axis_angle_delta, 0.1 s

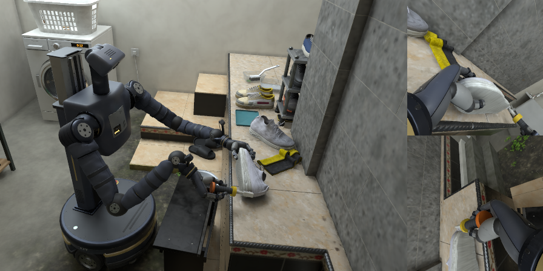R 678 -161 749, 89 41 -19, 23 -77 -60, 17, tips 16 31 124, 24 64 126, 6 62 125, -10 43 56, -22 42 51. L 713 102 742, 40 -91 -8, -92 -39 -3, 53, tips 15 -12 124, 21 -78 125, 4 -82 125, -12 -79 122, -27 -77 109. Base. Camera 827 -1069 1564, -22 82 -53, 95 30 6

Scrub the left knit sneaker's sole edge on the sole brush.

right position: 0.9 0.3 -0.3; rotation: 0.93 0.37 0.09 2.6; gripper: 0.2; thumb: -0.1 1.1 -0.3; index: -0.2 -1.2 -0.4; middle: 0.0 -0.6 -0.2; ring: 0.0 -0.1 -0.1; little: 0.0 0.0 0.0
left position: 0.0 0.0 -0.1; rotation: -0.26 -0.23 0.94 0.1; gripper: 3.8; thumb: 0.0 -3.6 -0.8; index: -0.1 2.1 -0.4; middle: 0.1 1.1 -0.3; ring: 0.1 0.5 0.0; little: 0.0 0.0 0.0
base: 0.0 0.0 0.0
